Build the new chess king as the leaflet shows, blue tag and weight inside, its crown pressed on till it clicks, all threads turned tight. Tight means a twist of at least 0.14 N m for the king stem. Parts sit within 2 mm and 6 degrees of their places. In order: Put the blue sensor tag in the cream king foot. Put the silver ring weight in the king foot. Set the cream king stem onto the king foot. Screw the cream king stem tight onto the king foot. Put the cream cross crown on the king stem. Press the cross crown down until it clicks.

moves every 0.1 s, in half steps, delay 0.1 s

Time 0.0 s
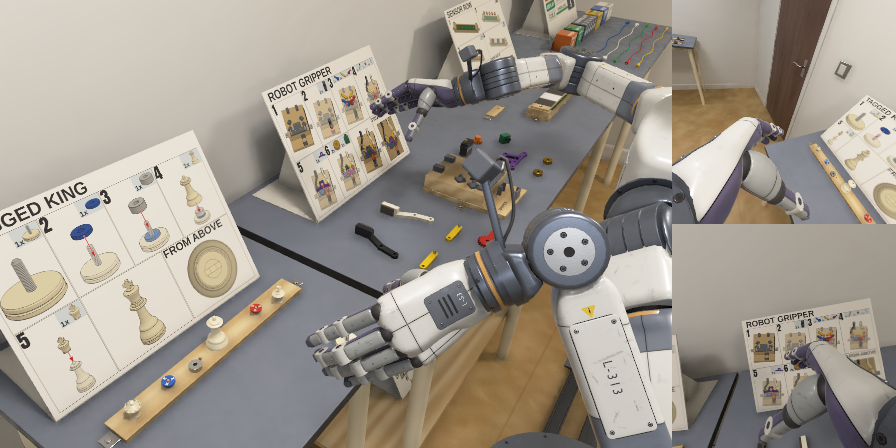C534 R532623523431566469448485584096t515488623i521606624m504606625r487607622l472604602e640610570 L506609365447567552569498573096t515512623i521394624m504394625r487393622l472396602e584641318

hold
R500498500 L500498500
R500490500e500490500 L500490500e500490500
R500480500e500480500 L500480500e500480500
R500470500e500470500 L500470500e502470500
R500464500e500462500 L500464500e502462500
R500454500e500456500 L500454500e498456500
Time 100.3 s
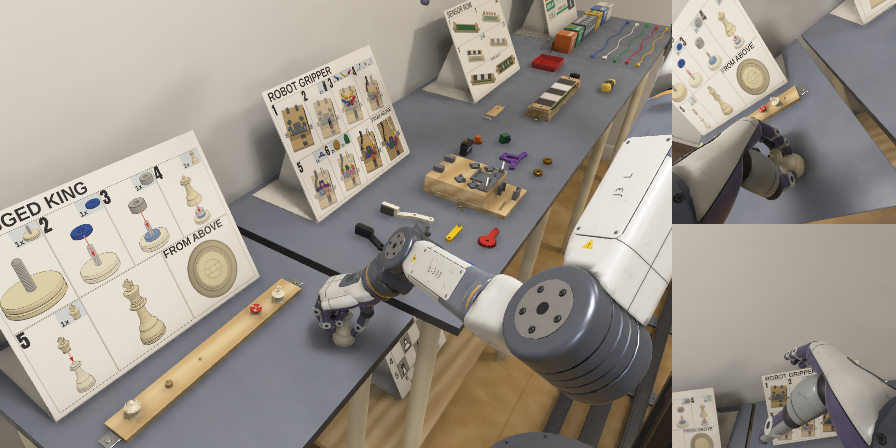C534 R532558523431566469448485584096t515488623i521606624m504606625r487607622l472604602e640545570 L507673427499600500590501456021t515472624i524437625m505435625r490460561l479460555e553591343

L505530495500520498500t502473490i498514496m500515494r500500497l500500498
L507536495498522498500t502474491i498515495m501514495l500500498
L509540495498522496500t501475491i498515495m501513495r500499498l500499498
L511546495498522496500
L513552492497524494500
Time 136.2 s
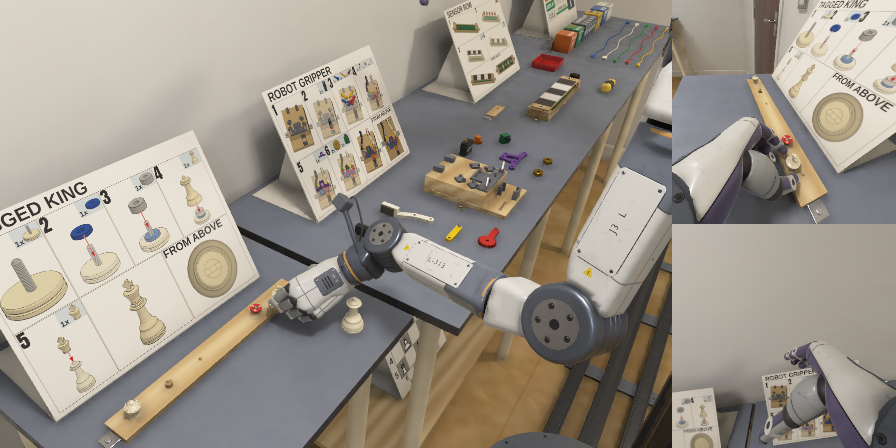C534 R532558523431566469448485584096t515488623i521606624m504606625r487607622l472604602e640545570 L480674446448572546567500575018t515476624i515430625m506457574r490460566l479461560e573622381

hold
hold
hold
Lt500487500i500511500
hold
Lt500492500
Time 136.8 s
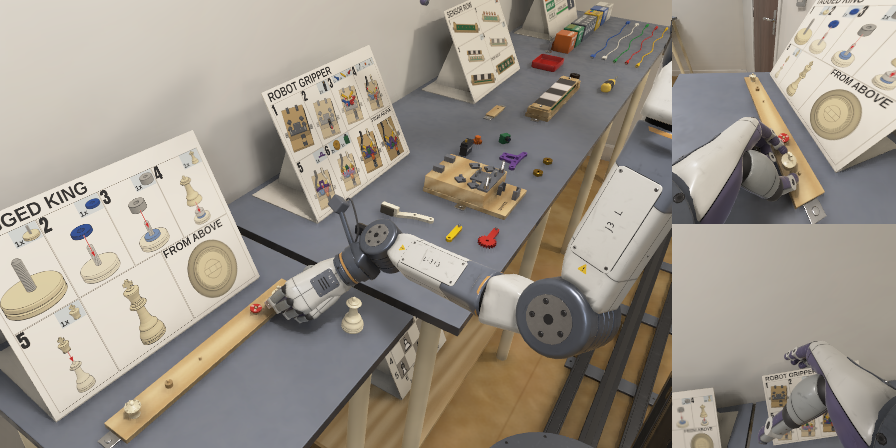C534 R532558523431566469448485584096t515488623i521606624m504606625r487607622l472604602e640545570 L479674446448572546567500575010t515471625i515435626m506457574r490460566l479461560e573622381

Lt501495498i501505498r500500499
Lt501489496i502511496m500500497r500500497l500500498
Lt502483493i503515494l501500497
Lm500500497r500500497
Lt501484495i502515495m500500497r500500497l501499497
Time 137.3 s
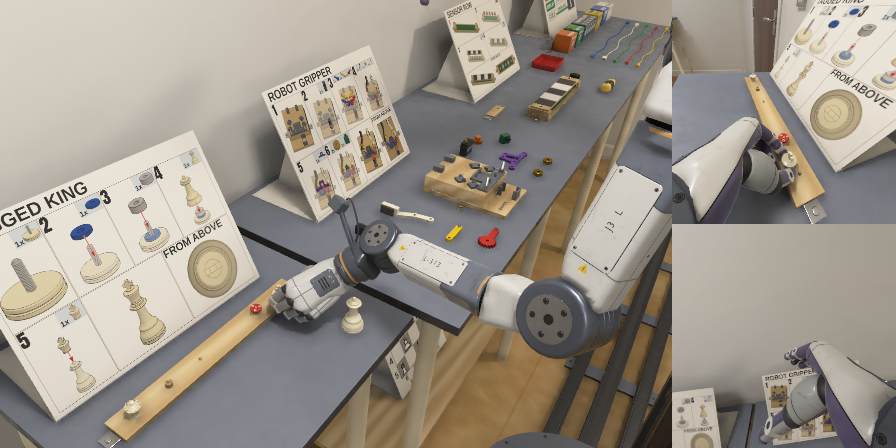C534 R532558523431566469448485584096t515488623i521606624m504606625r487607622l472604602e640545570 L479674446448572546567500575003t515466624i516439625m506456572r490460564l479461557e573622381

L500496500t501485495m500500497r500500497
L500490500m500500497r500500497l500500498
L500484500m500500497r500500497l500500498
L500478500
L509472495500502500500m500500497r500499497l500499498
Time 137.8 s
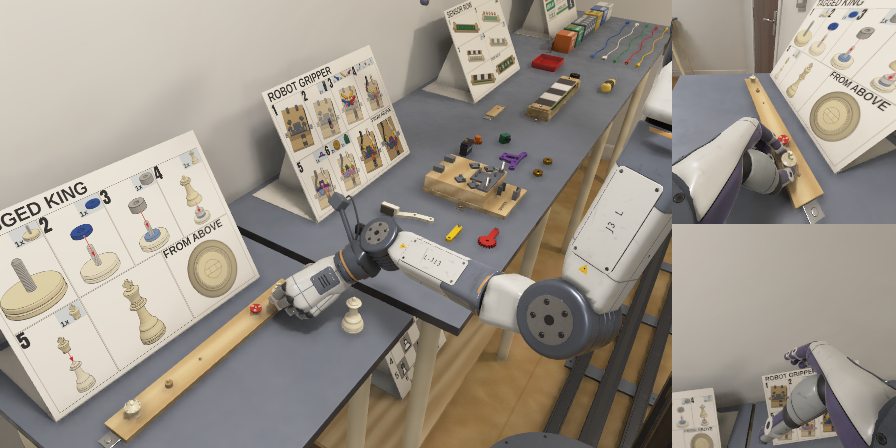C534 R532558523431566469448485584096t515488623i521606624m504606625r487607622l472604602e640545570 L479672446448572546567500575003t515466624i516439625m506456567r490460559l479460554e573622381

L528466483500508500500
L551464470500516500500m500500497l500499498e523486423
L568464460502522500500m500499498r499499499e529476400
L575466457502524500500e532468396
L576468459500526500500e533464400
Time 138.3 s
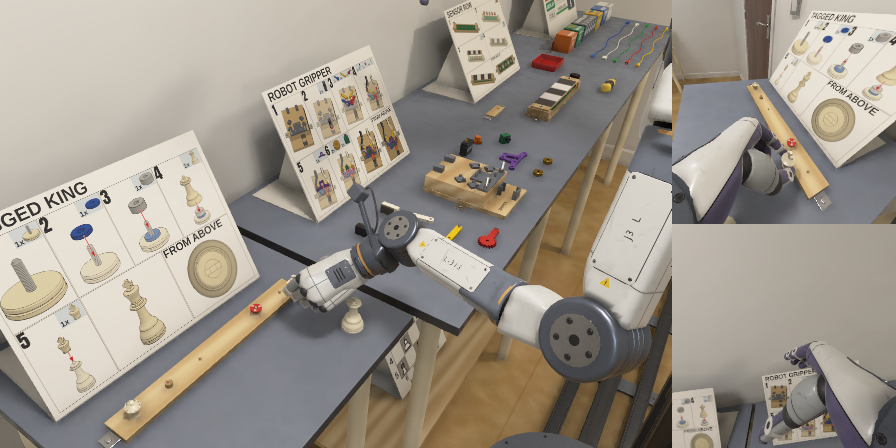C534 R532558523431566469448485584096t515488623i521606624m504606625r487607622l472604602e640545570 L490664440454572552574499567003t515466624i516439625m507455563r490458557l478459551e579618362

L564472464500522500500m500500499r500498499l500499500e524462415
L547478472500516500500e517468436
L528486485502510500500e510478463
Le504490483
L504500500
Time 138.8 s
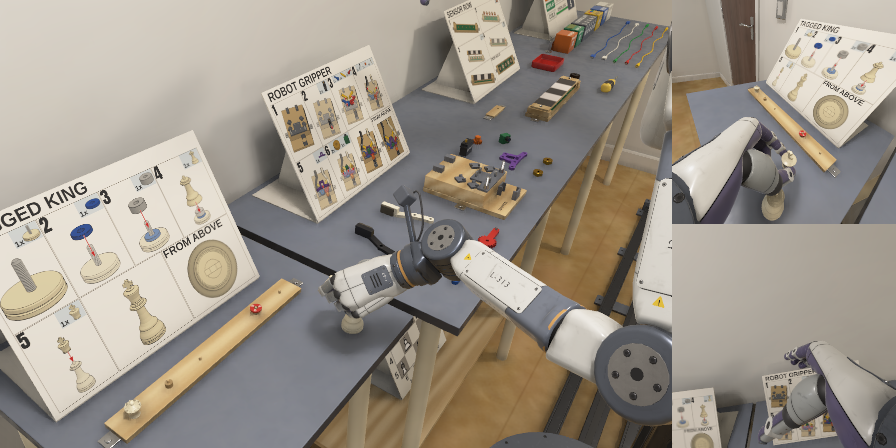C534 R532558523431566469448485584096t515488623i521606624m504606625r487607622l472604602e640545570 L503658434462572558583499555003t515466624i516439625m507455562r490457556l478458551e583611348

hold
hold
L518502498
L536502498
L546504497
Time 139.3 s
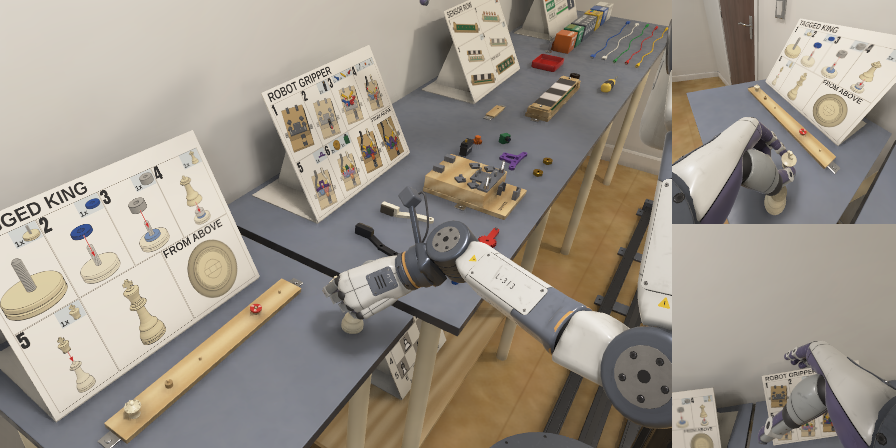C534 R532558523431566469448485584096t515488623i521606624m504606625r487607622l472604602e640545570 L506659433462572559583499555003t515466624i516439625m507455562r490457556l478458551e586611348

L540502497
L526504497
L510506501e504498498
L500508502
L498508500
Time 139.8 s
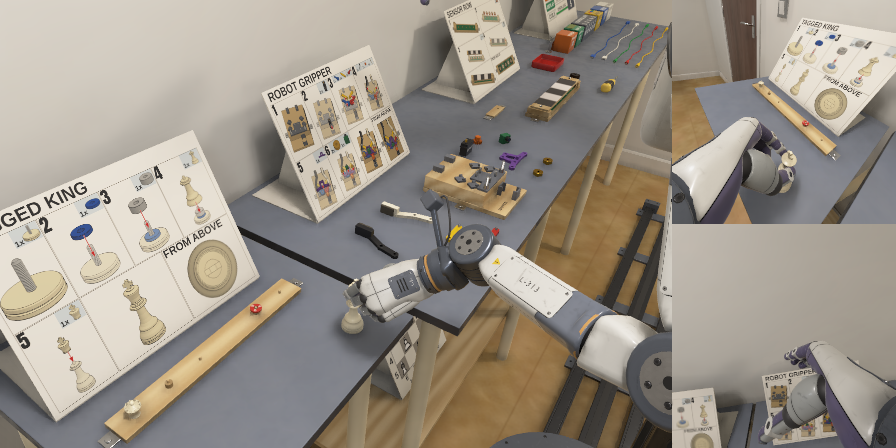C534 R532558523431566469448485584096t515488623i521606624m504606625r487607622l472604602e640545570 L512660433462572559583499555003t515466624i516439625m507455562r490457556l478458551e589611347

hold
L500504500
L500506500
L500506500
L500506500
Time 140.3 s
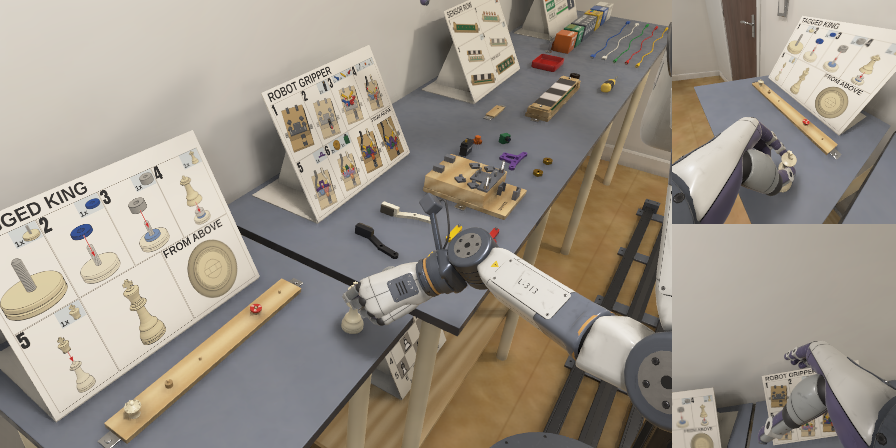C534 R532558523431566469448485584096t515488623i521606624m504606625r487607622l472604602e640545570 L512661433462572559583499555003t515466624i516439625m507455562r490457556l478458551e590611347

L500506500
hold
hold
hold
Lt501493498i501508498
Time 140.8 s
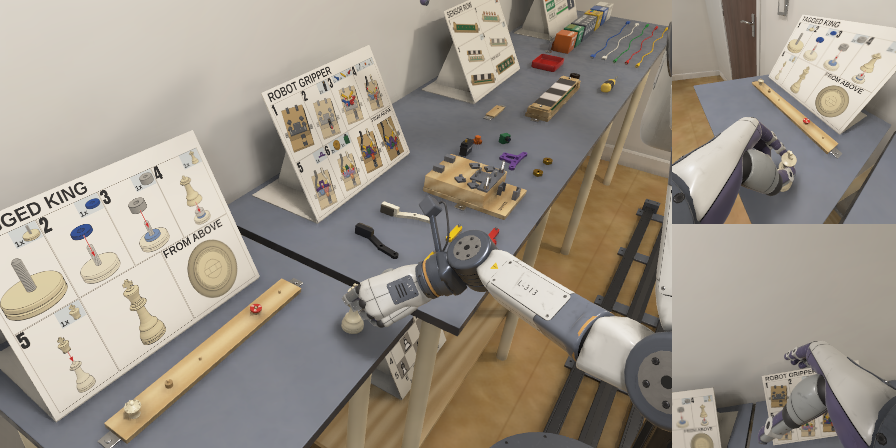C534 R532558523431566469448485584096t515488623i521606624m504606625r487607622l472604602e640545570 L512662433462572559583499555003t515466624i516439625m507455562r490457556l478458551e590612347

Lt500499500i500501500
Lt500502500i500498500
Lt500504500i500496500
Lt500508500i500493500m500500502r500501502l500501501
Lt500508500i500493500m500501507r500502505l500500503
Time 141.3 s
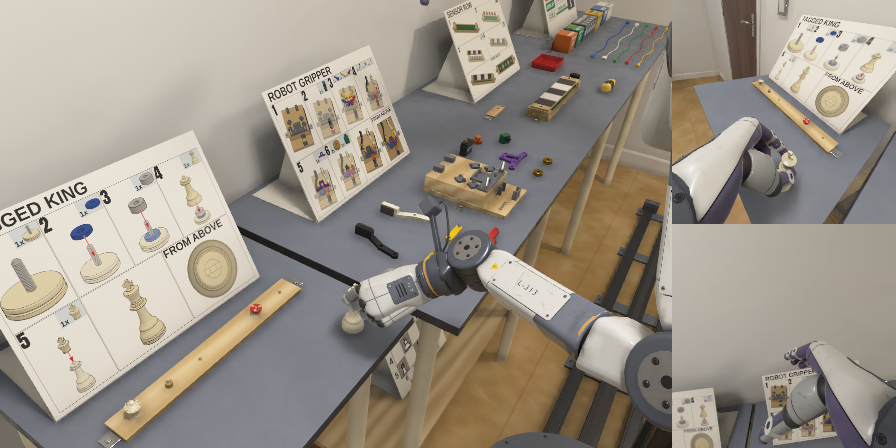C534 R532558523431566469448485584096t515488623i521606624m504606625r487607622l472604602e640545570 L512662433462572559583499555010t515470624i515435625m507455563r490457556l478458551e590612347

Li500496500m500500507r500501504l500501503
Lm500500506r500502506l501502506
L500494500m500500505r500501505
L500482500m500500502r500501504l500500503
L500466500m500500502r500500502l500500502
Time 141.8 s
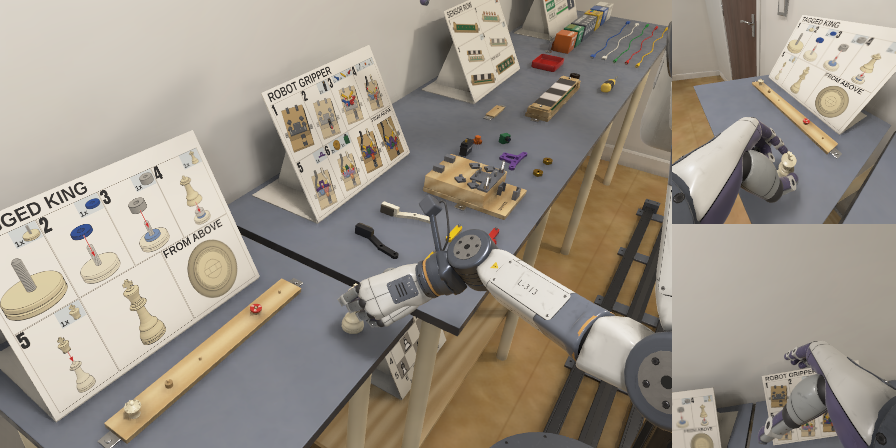C534 R532558523431566469448485584096t515488623i521606624m504606625r487607622l472604602e640545570 L512660433462572559583499555018t515476624i515430625m507456572r490459564l478460558e590611347

L502450502m500500502r500500502e488490487
L513452509e493494493
L526472519e507504505
L529490521e516510512
L516498512e509508507
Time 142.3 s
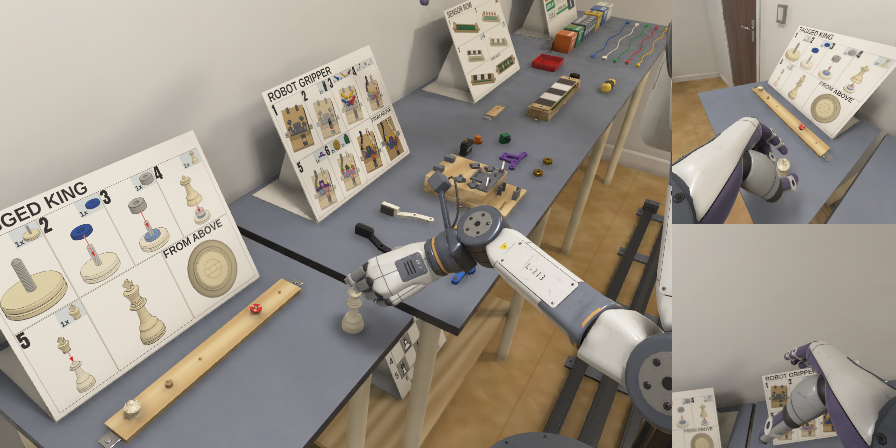C534 R532558523431566469448485584096t515488623i521606624m504606625r487607622l472604602e640545570 L516652436462572559583499555018t515476624i515430625m507456574r490459566l478461559e590611347

hold
hold
hold
L500502500
L500506500
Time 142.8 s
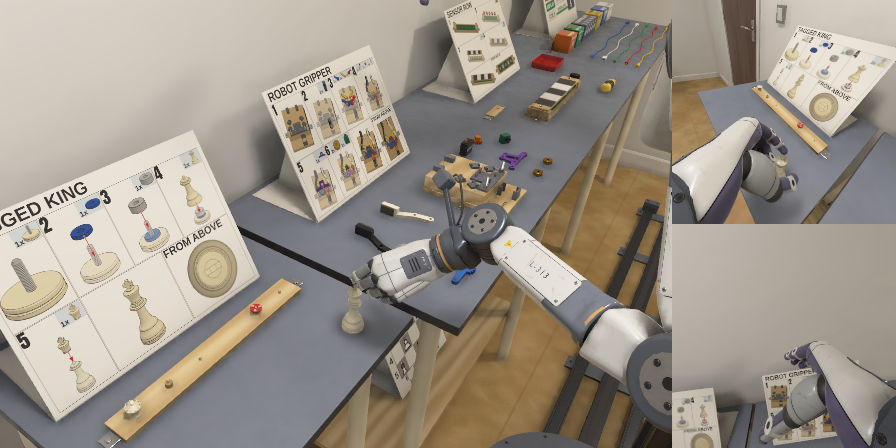C534 R532558523431566469448485584096t515488623i521606624m504606625r487607622l472604602e640545570 L516652436462572559583499555018t515476624i515430625m507456574r490459566l478461559e590612347

L502508500
L500510500
L500512500
L500514500
L502516498i499499500
